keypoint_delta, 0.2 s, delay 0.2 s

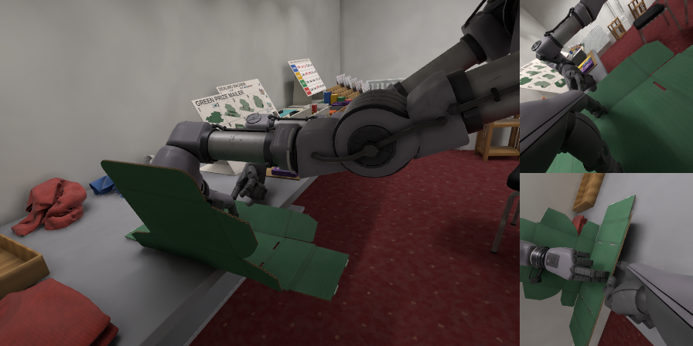R -32 306 669, 41 8 -91, -74 62 -27, 0, tips 31 82 89, 30 144 97, 5 40 64, -11 38 58, -27 36 55. L -124 354 559, -9 99 7, -43 3 -90, 96, tips 15 12 123, 25 -101 126, 5 -106 125, -11 -40 66, -27 -38 59. Base. Camera 1150, -4 36 93, 99 11 0

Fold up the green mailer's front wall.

R500499499501500500501500500t500500499i500501498m500501500r500500500l500500500 L502502501500500499500501499t500500500i501491496m500496499r500500500l500500501 B500500500
